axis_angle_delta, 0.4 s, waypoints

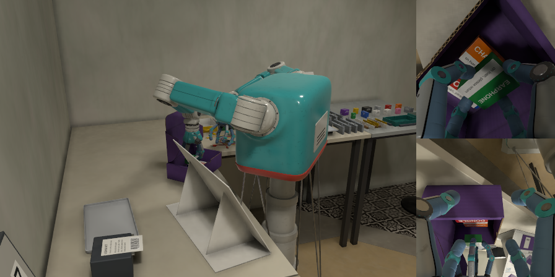R 378 -215 927, 1 53 -85, -69 61 38, 80, tips 0 -47 123, 46 0 123, 0 46 123, -47 0 123. L 413 -15 910, 0 -1 -100, 1 100 -1, 52, tips 0 34 123, 25 0 123, 0 -31 123, -29 0 123. Base. Camera -364 1275 1538, 45 -83 -34, -88 -47 -1

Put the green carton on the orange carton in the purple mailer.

right position: 0.0 0.0 0.0; gripper: 7.9; thumb: 0.0 0.0 0.0; index: 0.0 0.0 0.0; middle: 0.0 0.0 -0.1; ring: 0.0 0.0 0.0
left position: 0.0 0.0 -3.8; rotation: -0.37 -0.78 -0.50 0.1; gripper: 3.8; thumb: 0.0 -1.4 -0.5; index: -1.9 0.0 -0.8; middle: 0.0 2.1 -0.7; ring: 1.8 0.0 -0.7
base: 0.0 0.0 0.0
